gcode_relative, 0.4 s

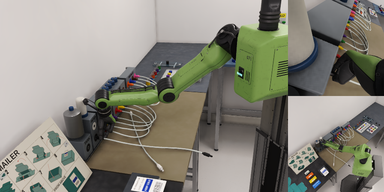R 590 -415 920, 37 18 -91, -62 -68 -39, 7, tips 12 34 125, 23 57 126, 6 56 125, -10 43 56. Base. Camera 768 843 1720, -27 -86 -43, -94 33 -6

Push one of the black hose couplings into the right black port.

G91 G1 X3.3 Y-0.7 Z0.9 A-0.1 B-0.5 C0.0 S0.0
